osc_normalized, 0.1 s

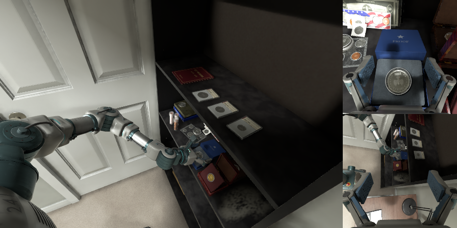R 348 -109 1384, 28 73 -63, 91 2 42, 96. L 610 245 796, 89 12 -43, 13 -99 0, 90. Base. Camera 312 -106 1437, 26 69 -67, 94 -35 0

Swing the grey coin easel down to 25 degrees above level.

[0.000, 0.000, 0.000, 0.000, 0.000, 0.000, -1.00, 0.005, 0.000, -0.004, -0.003, -0.012, 0.000, -0.67, 0.000, 0.000, 0.000]
